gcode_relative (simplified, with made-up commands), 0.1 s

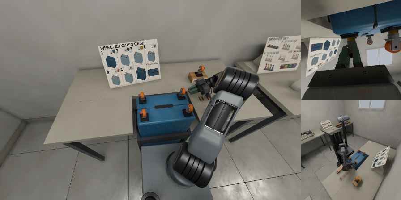R 475 -155 83, -3 87 -50, -100 -4 -1, 13. Base. Head -5 52. Camera 15 159 609, 61 -6 -79, -9 -100 0

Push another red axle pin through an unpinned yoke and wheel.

G91 G1 X0.0 Y0.0 Z0.0 A0.0 B0.0 C0.0 S0.0
